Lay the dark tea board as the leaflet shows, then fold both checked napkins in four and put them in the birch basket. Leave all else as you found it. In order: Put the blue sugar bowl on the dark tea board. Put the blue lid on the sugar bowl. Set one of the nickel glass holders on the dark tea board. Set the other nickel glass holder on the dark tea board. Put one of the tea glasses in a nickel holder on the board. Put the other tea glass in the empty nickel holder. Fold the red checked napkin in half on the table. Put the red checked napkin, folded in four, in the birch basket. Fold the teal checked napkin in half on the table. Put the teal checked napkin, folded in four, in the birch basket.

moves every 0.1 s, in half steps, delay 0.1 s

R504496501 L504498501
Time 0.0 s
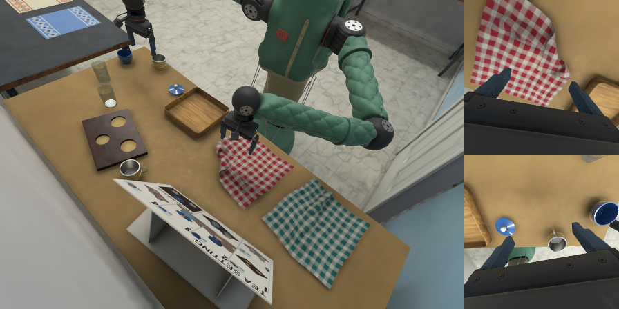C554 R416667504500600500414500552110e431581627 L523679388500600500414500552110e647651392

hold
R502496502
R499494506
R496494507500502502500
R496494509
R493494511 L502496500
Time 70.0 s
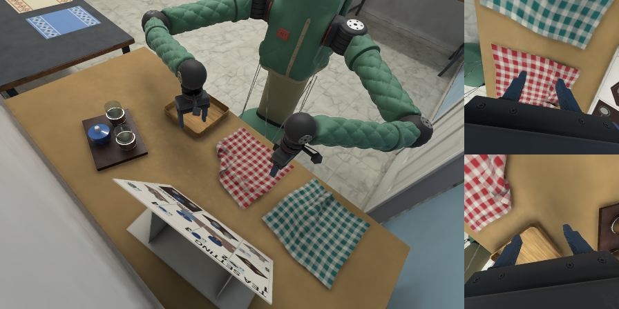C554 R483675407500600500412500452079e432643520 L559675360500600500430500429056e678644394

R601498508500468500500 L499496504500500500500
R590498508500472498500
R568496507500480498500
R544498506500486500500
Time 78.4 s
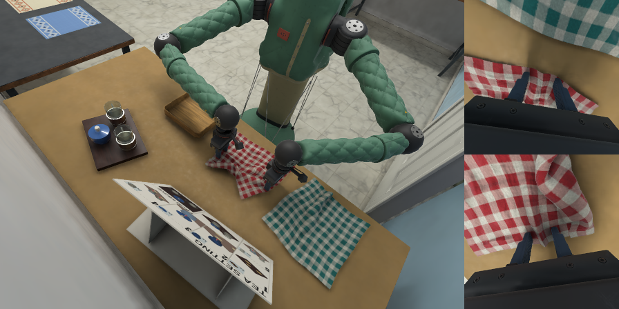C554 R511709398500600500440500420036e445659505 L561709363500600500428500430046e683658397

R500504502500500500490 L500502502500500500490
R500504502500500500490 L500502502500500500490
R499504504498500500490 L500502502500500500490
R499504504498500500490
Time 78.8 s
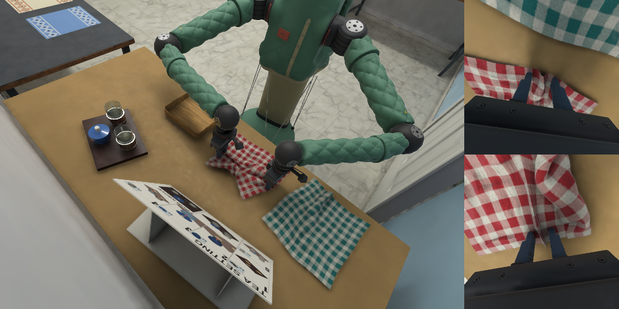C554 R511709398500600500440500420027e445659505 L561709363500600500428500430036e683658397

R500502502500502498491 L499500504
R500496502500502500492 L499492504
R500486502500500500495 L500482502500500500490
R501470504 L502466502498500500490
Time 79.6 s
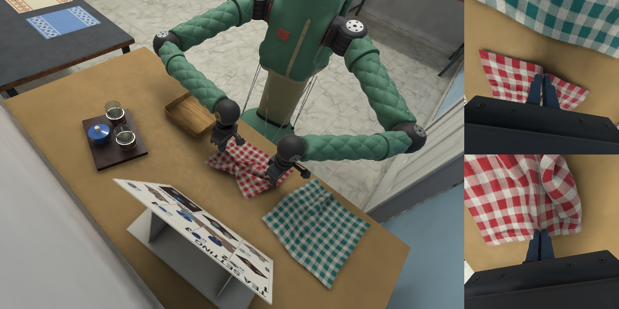C554 R511701398500600500440500420002e444655505 L561700364500600500428500430002e683655396

hold
hold
hold
R498488502 L498486500500498500500
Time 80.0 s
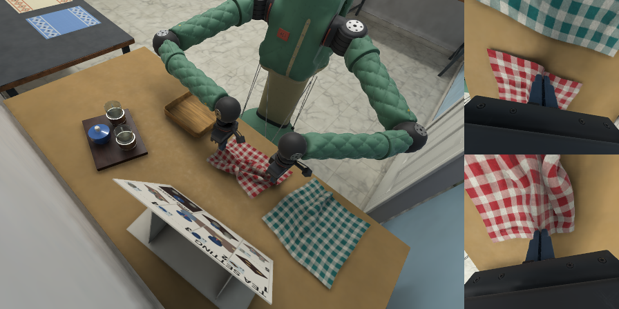C554 R511699398500600500440500420002e444655505 L561699363500600500428500430002e683654396

R496476501 L497474495
R492456498500502500500 L492456488500496500500
R491438496e507472485 L489438483500492500500
R489424493500504500500e508460483 L486424478500490500500
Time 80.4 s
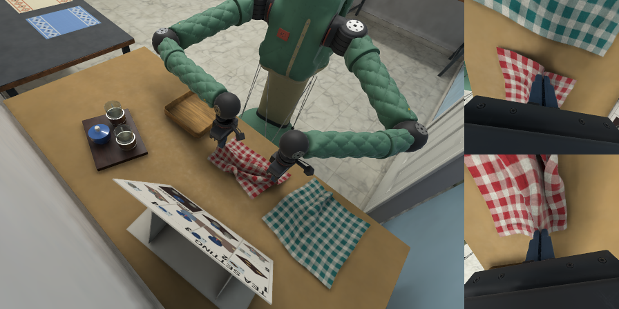C554 R510693397500600500439500421002e444653505 L560693361500600500430500428002e682653395

R489420493 L487420477498490500500
R489420495500502500500 L488422479498492500500
R489430495500502500500 L490430481500492500500
R492452498 L490448488500494500500
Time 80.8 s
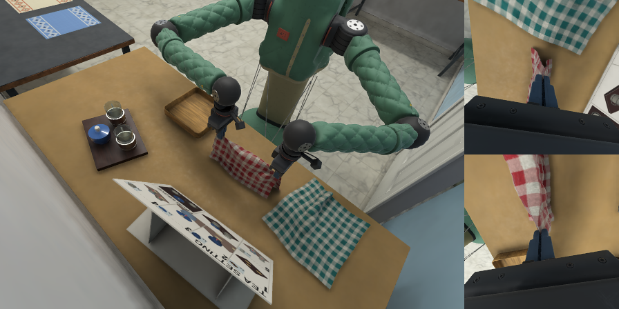C554 R507676395500600500438500422002e444643503 L558676356500600500435500424002e677646394

R494468499500502500500 L494468492
R498484502 L498486498
L500492500
hold
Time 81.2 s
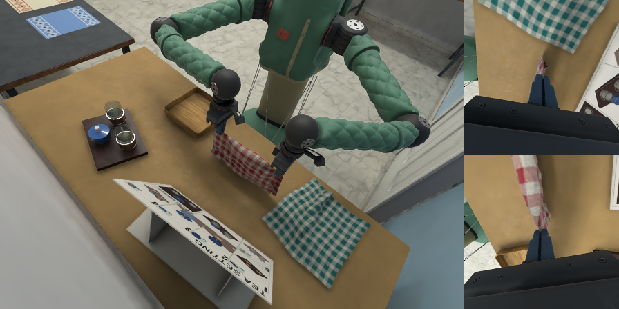C554 R506671394500600500437500422002e445640502 L557671354500600500437500423002e674643393

hold
hold
L499496504500498500500
hold
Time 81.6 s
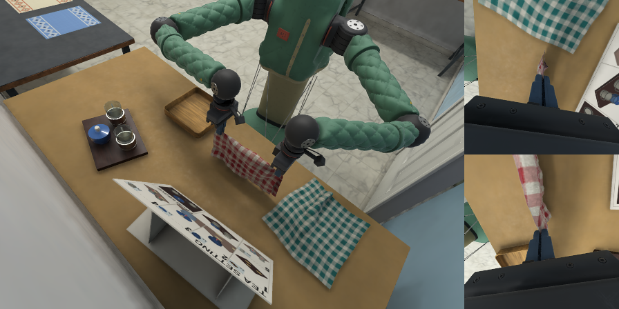C554 R506671394500600500437500422002e445640502 L557671354500600500437500423002e674642393

hold
R506504510 L504504509
R512512519 L513512517
R520520529 L521520527
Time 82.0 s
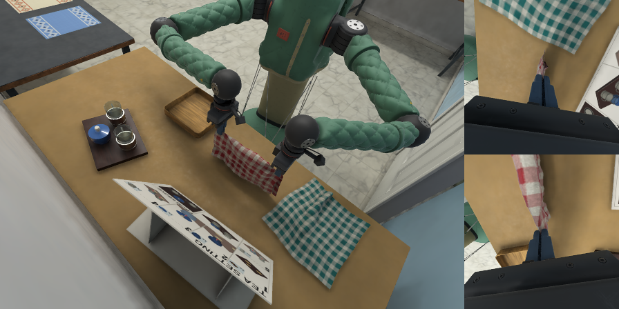C554 R507672395500600500437500422002e444640502 L557672355500600500437500422002e675643393

R527526537498500502500 L526526539498500502500
R535530547490500506500 L534530549492500506500
R540532552483500513500 L541530552485500513500
R543532555478500518500 L543532553478500518500
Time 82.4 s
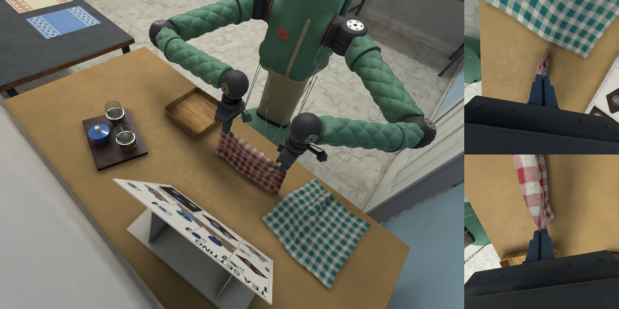C554 R514679404497600495437494423002e442644506 L564678363497600495437494422002e684646395

R543536553477500519500 L541536552475500519500
R540542552477500519500 L540542552475500521500
R538548552477500519500 L540546552477500521500
R540554552475500519500 L540554552477500519500
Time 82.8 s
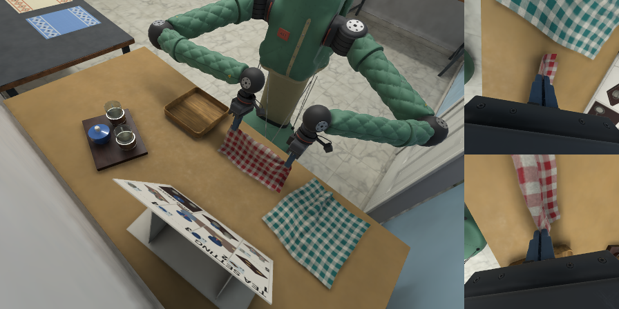C554 R524689416480595476440469426002e439649510 L574689375480595475440468426002e709652405

R538558550477500519500 L538556550478500518500
R533554544480500516500e508528494 L533554544480500516500
R530552540483500513500e508524492 L530552540484500515500
R522538530490500510500e508524492 L520538529490500510500
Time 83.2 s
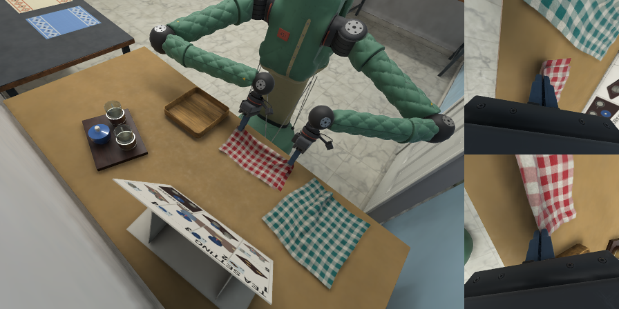C554 R531700425470588462445452432002e440653510 L581700384470588462445452432002e721656412

R513520517495500505500e508516494 L513520517493500505500
R504510509498500502500 L504510509
hold
hold
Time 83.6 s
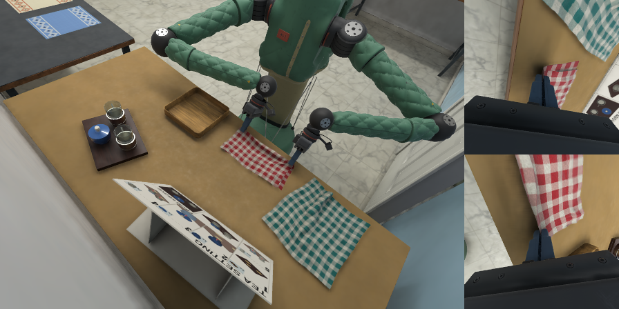C554 R533705428467585459446447434002e441656509 L584705387467585459447447434002e727658416

R499498504
hold
hold
R500496502500500500528 L500496502500500500528
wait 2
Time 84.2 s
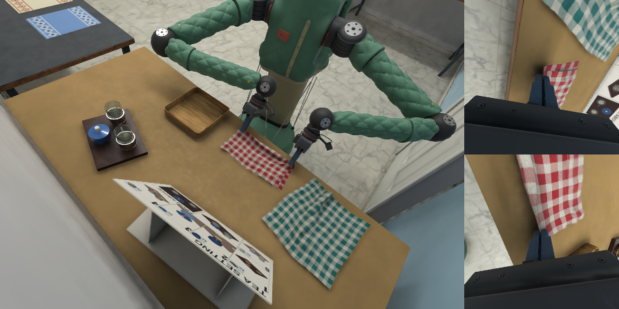C554 R533705428467585459446447434002e441656509 L584705387467585459447447434004e727658416

hold
hold
hold
R501496504 L501496504
R508486512 L508486512
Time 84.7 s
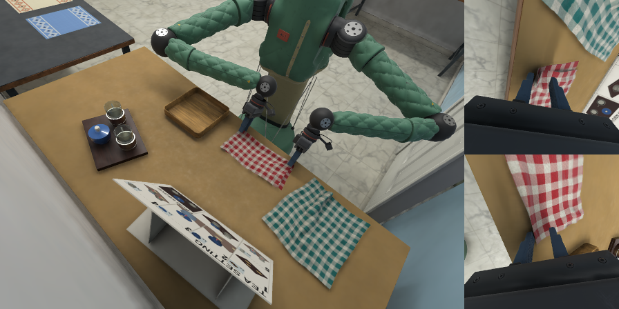C554 R533705428467585459446447434030e441656509 L584704387467585459447447434030e727658416

R514472520498502500500 L516470522
R521454527499512496500e510480484 L522442528505500495500
R520442529502526490500e510442476 L523422524515500487500
R515440516502542484500e510410472 L517418489523500481500
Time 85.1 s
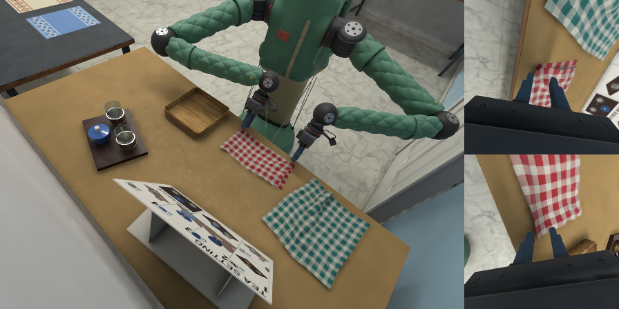C554 R537698432466586461441449438030e442649506 L587696391469587461445451432030e730653416

R508446500503554478500e514402472 L513422452530500476500
R508454483503558476500e521416472 L511438425532500474500e443474461
R514458472503560476500 L512452412530500476500
R521462460501560476500 L514458409528500478500
